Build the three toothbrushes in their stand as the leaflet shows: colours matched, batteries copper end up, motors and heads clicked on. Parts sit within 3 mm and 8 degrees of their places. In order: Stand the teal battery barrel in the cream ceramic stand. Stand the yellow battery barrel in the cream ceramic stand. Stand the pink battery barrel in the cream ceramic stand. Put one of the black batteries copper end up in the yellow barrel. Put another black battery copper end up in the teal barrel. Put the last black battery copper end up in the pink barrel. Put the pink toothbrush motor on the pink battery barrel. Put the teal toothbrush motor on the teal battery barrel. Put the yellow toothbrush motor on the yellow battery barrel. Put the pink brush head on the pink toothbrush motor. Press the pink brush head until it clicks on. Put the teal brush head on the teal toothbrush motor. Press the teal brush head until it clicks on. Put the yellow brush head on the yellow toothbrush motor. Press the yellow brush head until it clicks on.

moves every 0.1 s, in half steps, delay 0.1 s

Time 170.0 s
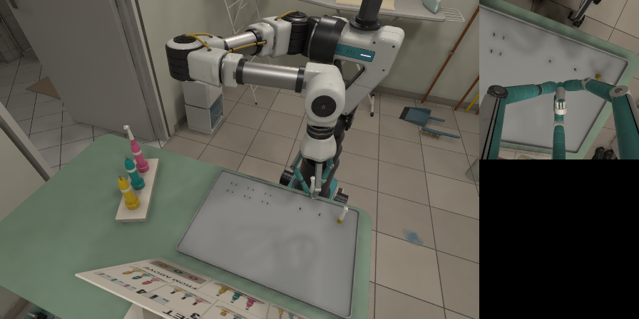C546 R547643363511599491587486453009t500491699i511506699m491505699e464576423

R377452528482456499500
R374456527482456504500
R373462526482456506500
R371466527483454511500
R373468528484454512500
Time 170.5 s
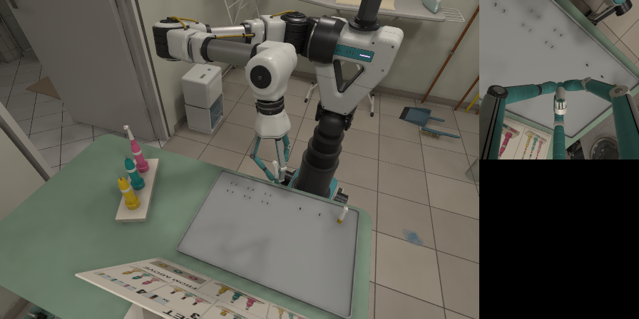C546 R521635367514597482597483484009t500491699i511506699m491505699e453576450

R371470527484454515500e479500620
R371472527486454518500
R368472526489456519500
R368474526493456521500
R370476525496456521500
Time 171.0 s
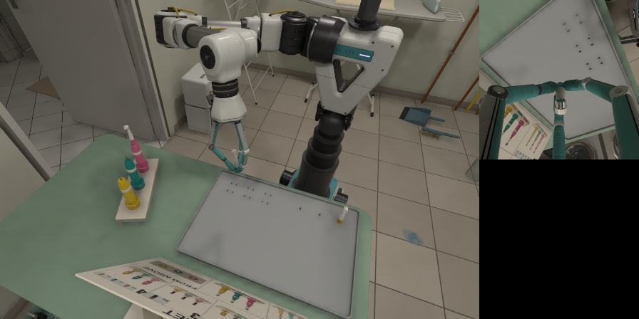C546 R494630372510597477598494517009t500491699i511506699m491505699e450576471

R370478525499454521500
R370478525500454520500
R370478525503454520500e503494536
R370478525508454519500
R372478524509454518500
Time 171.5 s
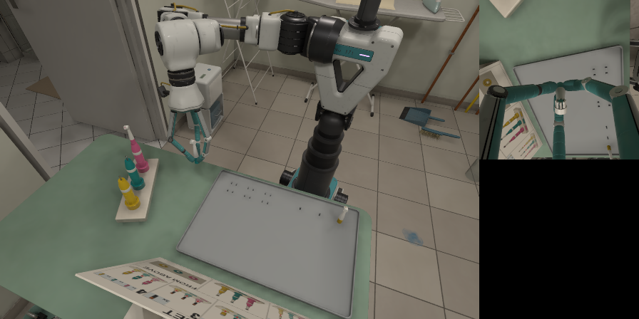C546 R466626376505598480588506547009t500491699i511506699m491505699e450576479

R370482522512454516500m507497497
R370482522514454515500
R370484522515454513500
R373486523516454511500
R375494522516454508500e499490463
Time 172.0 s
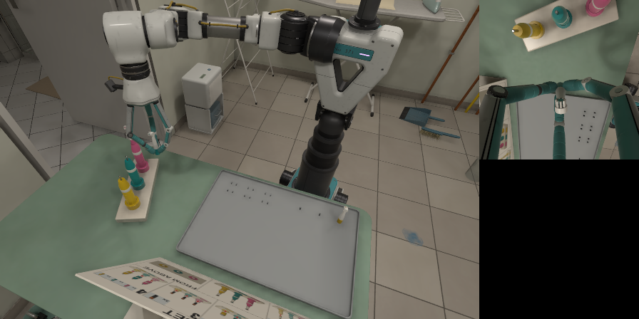C546 R439623381501599490568507573009t500491699i511506699m491506699e450575477

R379502521518456506500
R401518516516462505500
R427530514512470503500
R459528509
hold
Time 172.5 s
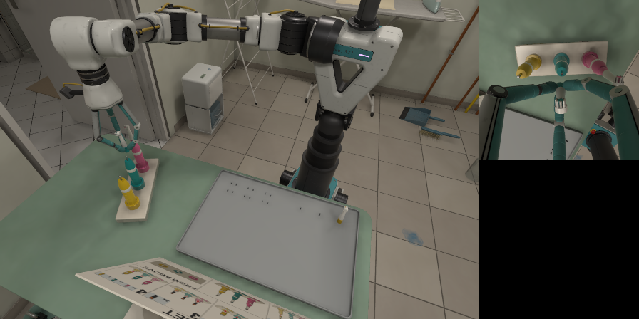C546 R420627385501600500548500588009t500491699i511506699m491506699e450575470

hold
hold
hold
R504506499501504504500
R503512498501508507500
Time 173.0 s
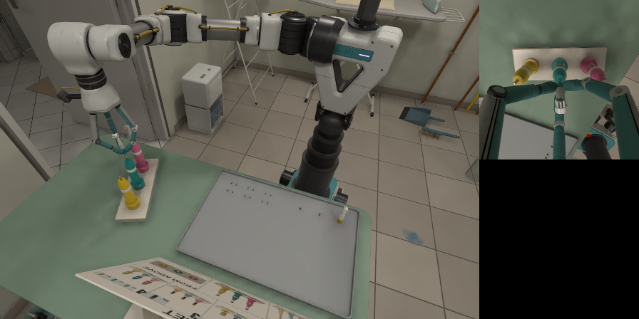C546 R419628385500600500547500588009t500491699i511506699m491506699e450575470

R503516498
R503514498
R503512500
R504510502
R504510502
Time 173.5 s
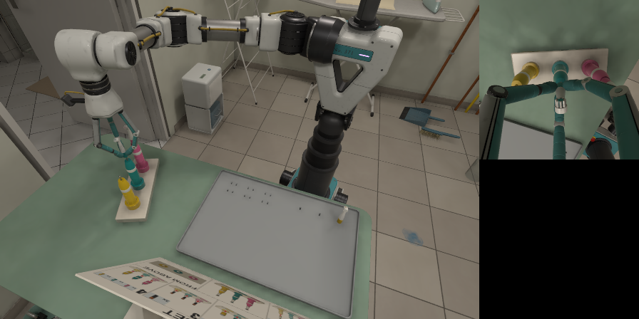C546 R419631385497600500550501587009t500491699i511506699m491506699e450577471

R504512502
R503514500i491496497m506496498
R503516500
hold
hold
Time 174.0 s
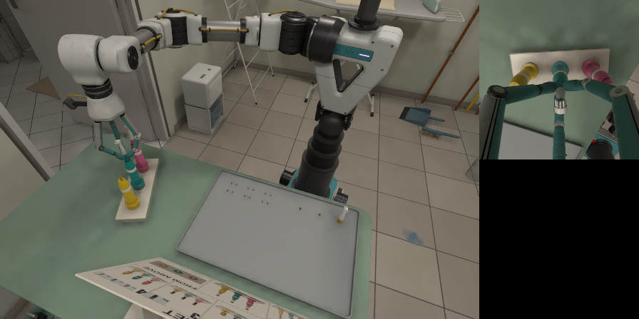C546 R419634385497600500550501587009t500491699i511507699m491505699e450578471

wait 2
Rt500503499i496498498m503498499
Rt500501500i500500501m500500501
Rt500499500i501500500m499500500
Rt500498500i501500500m499501500
Rt500497500i501501499m498501499
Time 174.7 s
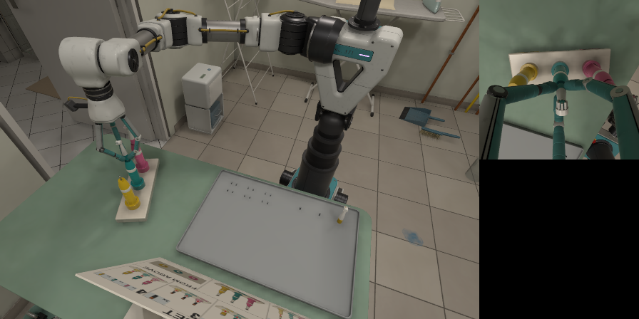C546 R419635385497600500550501587012t500490699i512508700m489506699e450578471

Rt500497500i502501500m498502500
Rt500494500i504502500m496503500
Ri502501500
Rt500496500i501500500
hold
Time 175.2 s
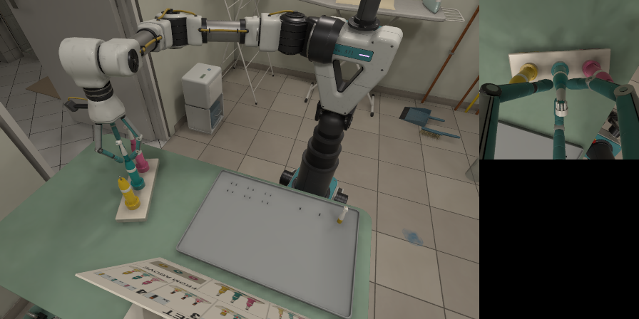C546 R419635385497600500550501587023t500482699i515509699m485509699e450578471

R502504503499500498500t500494500i505502500m495503500
R501518504499500496500t500492500i507504500m493504500
R501538504t500494500
R501560502
R503576500
R504592502e498526501
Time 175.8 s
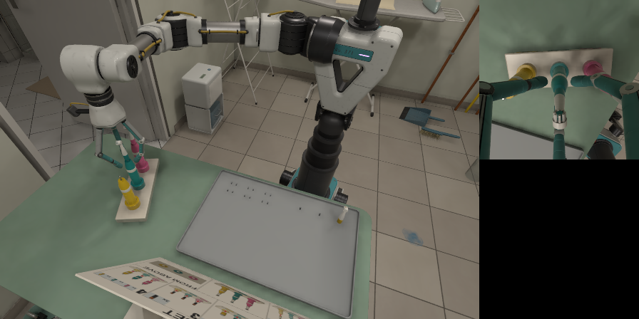C546 R418642385499600500550500587039t500475699i522513699m478513699e449581472

R503588500500500500500
R503574500
R503554500
R504540502
R504530502
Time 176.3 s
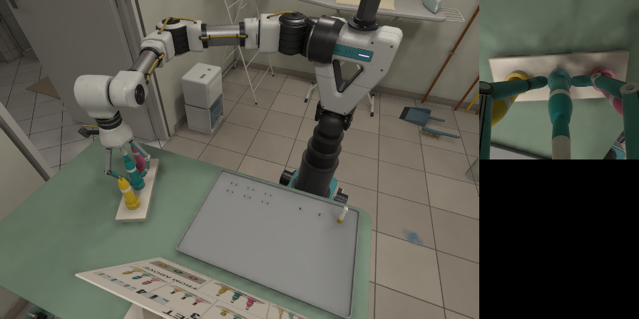C546 R419657385500600500550500587039t500475699i522513699m478513699e449585472

R504528502
R501528502
hold
R502506503
R502482503
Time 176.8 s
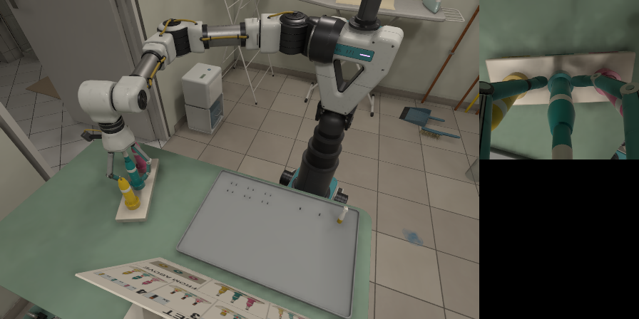C546 R419659385499600500550501587039t500475699i522513699m478513699e450586472

R502450503
R501410502
R504382502t500505500i496498500m504498500e499462493
R506378501e501460492
R506400501t500505500i496498500m504498500e500466487
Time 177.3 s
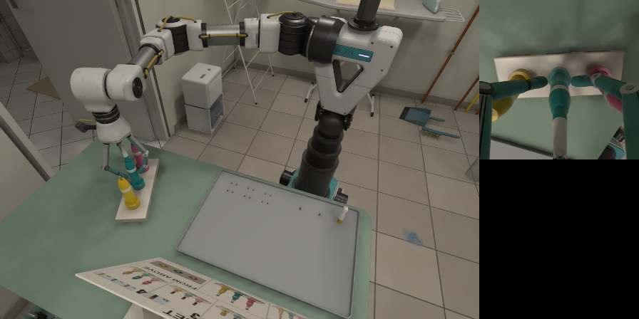C546 R418646385500600500550500587034t500478699i520512699m480512699e449581472

R504432499t500504500i496498500m504498500
R503460500i496498500m504498500
R503480500t500503499i496497499m504498499
Rt500504499i495497499m505497499
Rt500501500i499499500m501499500
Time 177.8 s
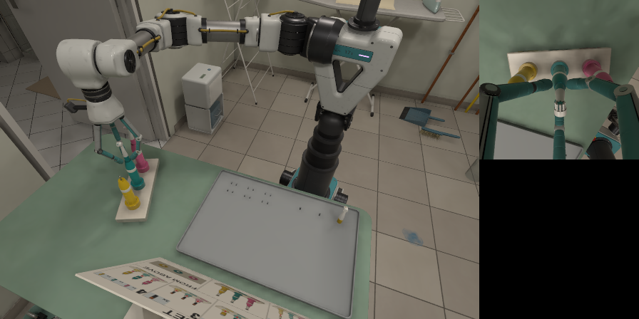C546 R418635385500600500550500587020t500484699i514508699m486509699e450578471

Rt500502500i497498499m503498499
Rt500502501i498499501m501499501
Rt500503501m502498501
Rt500503501i498499501m502499501
Rt500505500i496498500m504498500
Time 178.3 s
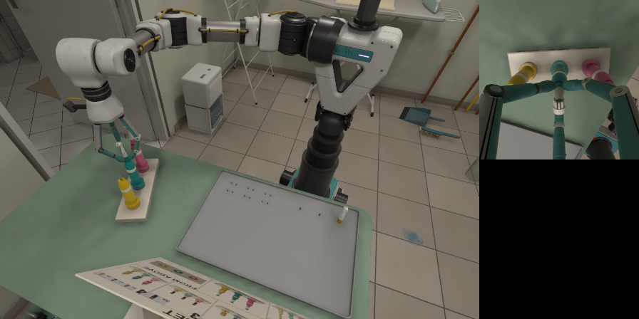C546 R419635385500600500550500587012t500488700i511506700m489506700e450578471

Rt500506500i495497500m501500500
Rt500504498i495497498m504497498
Rt500504498i494496497m507496497
R503494500
R504488502m506497498
R504484502
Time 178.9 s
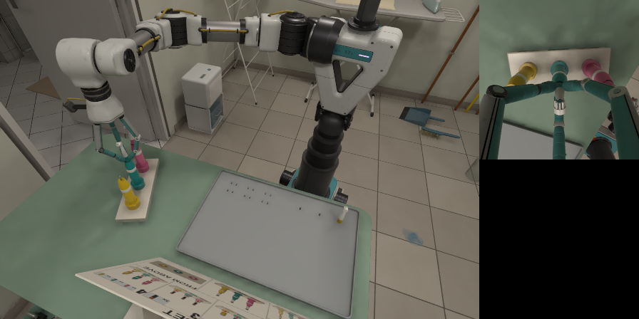C546 R418635385500600500550500587010t500490700i510506700m490506699e450577471

hold
R503490500
hold
hold
hold
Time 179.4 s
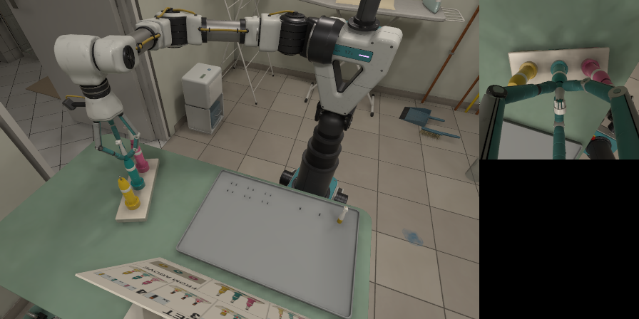C546 R418634385500600500550500587010t500490700i510506700m490506699e450577471

R504500502
R504506502500498500500
R503508500
R503508500t500503499i496497498m504498499
R503504500t500501500i499499500m501499500
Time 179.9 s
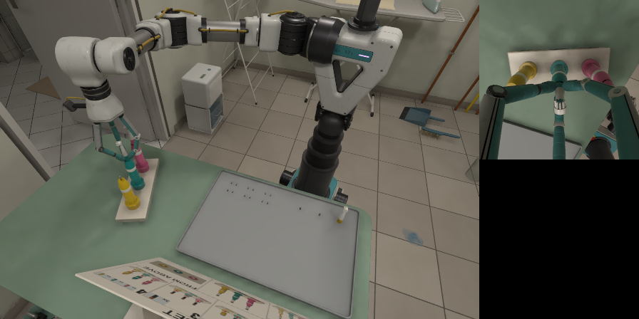C546 R418635385500600500549500587010t500490700i510506700m490506699e450578471

Rt500499500i501500500m499500500
Rt500499500i501501500m499501500
Rt500498500i502501500m498501500
Rt500497500i502501500m498501500
Rt500495500i504502500m496502500
Rm498501500
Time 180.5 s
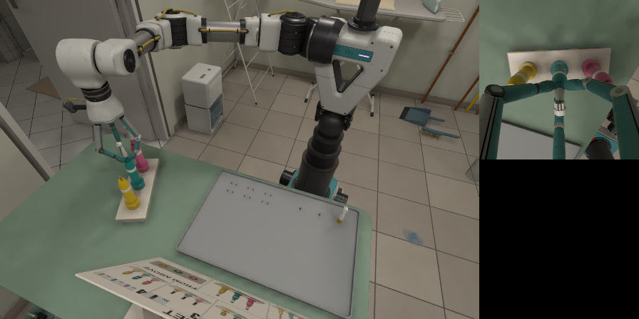C546 R419636385500600500549500587017t500486700i513508700m487507700e450578471

Ri502501500
hold
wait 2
R503468500t500496500i503502500m496502500
R504434502
R510396500496500501500
